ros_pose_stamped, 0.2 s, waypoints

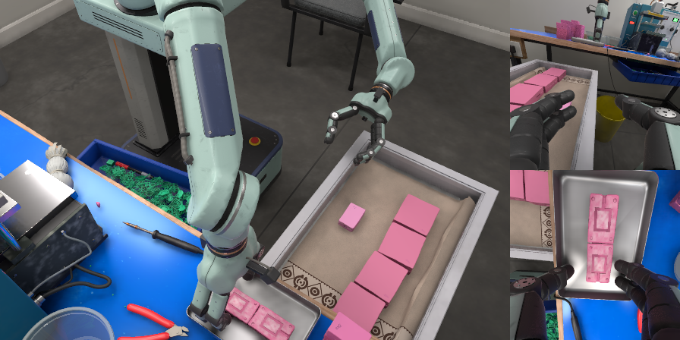R 631 -615 786, 0 -1 -100, 0 -100 1, 70, tips 0 -48 178, 15 43 179, -15 47 178. L 619 -104 705, -3 -97 -25, -97 -3 23, 68, tips 0 46 177, 15 -44 178, -15 -44 178. Camera 839 -847 1495, -36 53 -77, 83 56 0
right_pose: {position: {x: 0.6307, y: -0.6145, z: 0.7865}, orientation: {x: 1.000, y: 0.001, z: 0.002, w: 0.003}}
right_gripper: {position: 0.0702}
right_thumb: {thumb_x: 0.0000, thumb_y: -0.0479, thumb_z: 0.1775}
right_index: {index_x: 0.0152, index_y: 0.0427, index_z: 0.1787}
right_middle: {middle_x: -0.0152, middle_y: 0.0471, middle_z: 0.1784}
left_pose: {position: {x: 0.6190, y: -0.1040, z: 0.7045}, orientation: {x: 0.616, y: -0.497, z: 0.368, w: 0.487}}
left_gripper: {position: 0.0678}
left_thumb: {thumb_x: 0.0000, thumb_y: 0.0459, thumb_z: 0.1768}
left_index: {index_x: 0.0152, index_y: -0.0443, index_z: 0.1783}
left_middle: {middle_x: -0.0152, middle_y: -0.0444, middle_z: 0.1782}

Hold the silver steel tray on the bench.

right_pose: {position: {x: 0.6294, y: -0.6143, z: 0.7922}, orientation: {x: 1.000, y: 0.001, z: 0.000, w: 0.001}}
right_gripper: {position: 0.0672}
right_thumb: {thumb_x: 0.0000, thumb_y: -0.0439, thumb_z: 0.1765}
right_index: {index_x: 0.0152, index_y: 0.0407, index_z: 0.1787}
right_middle: {middle_x: -0.0152, middle_y: 0.0451, middle_z: 0.1784}
left_pose: {position: {x: 0.6193, y: -0.1042, z: 0.7043}, orientation: {x: 0.616, y: -0.497, z: 0.368, w: 0.487}}
left_thumb: {thumb_x: 0.0000, thumb_y: 0.0457, thumb_z: 0.1768}
left_index: {index_x: 0.0152, index_y: -0.0448, index_z: 0.1790}
left_middle: {middle_x: -0.0152, middle_y: -0.0444, middle_z: 0.1781}
